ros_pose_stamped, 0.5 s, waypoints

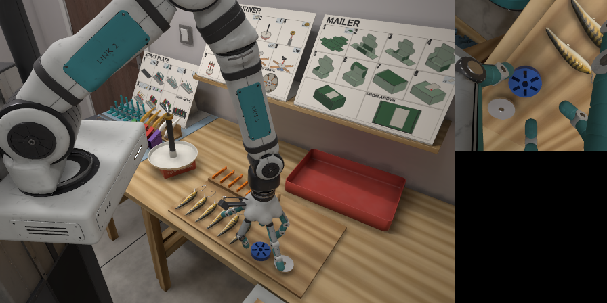R 463 134 894, 0 1 -100, 74 67 0, 78, tips 0 -47 147, 112 -36 130, 28 38 147, -28 38 147, -113 -37 129. Base. Camera 420 -452 1561, -6 83 -56, 100 7 -1
pose: {position: {x: 0.4625, y: 0.1339, z: 0.8942}, orientation: {x: -0.404, y: -0.915, z: -0.002, w: 0.003}}
gripper: {position: 0.0781}
thumb: {thumb_x: 0.0000, thumb_y: -0.0470, thumb_z: 0.1468}
index: {index_x: 0.1116, index_y: -0.0364, index_z: 0.1303}
middle: {middle_x: 0.0280, middle_y: 0.0383, middle_z: 0.1468}
ring: {ring_x: -0.0275, ring_y: 0.0378, ring_z: 0.1468}
little: {little_x: -0.1128, little_y: -0.0368, little_z: 0.1292}
base: {forward: 0.0000, left: 0.0000, turn_left: 0.000}

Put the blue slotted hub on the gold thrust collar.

pose: {position: {x: 0.4689, y: 0.1266, z: 0.8881}, orientation: {x: -0.413, y: -0.911, z: -0.002, w: 0.000}}
gripper: {position: 0.0785}
thumb: {thumb_x: 0.0000, thumb_y: -0.0473, thumb_z: 0.1468}
index: {index_x: 0.1138, index_y: -0.0371, index_z: 0.1280}
middle: {middle_x: 0.0283, middle_y: 0.0385, middle_z: 0.1463}
ring: {ring_x: -0.0272, ring_y: 0.0378, ring_z: 0.1472}
little: {little_x: -0.1128, little_y: -0.0367, little_z: 0.1293}
base: {forward: 0.0002, left: 0.0001, turn_left: 0.000}
